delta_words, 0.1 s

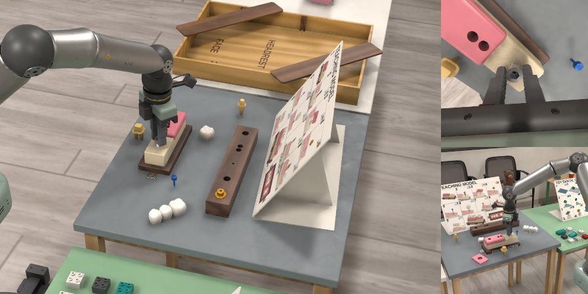R -124 1120 1458, 0 100 0, 55 0 -83, 21. Base. Camera 1979, 2 62 79, 100 -3 0

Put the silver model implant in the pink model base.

R down 3 cw 7 close 21
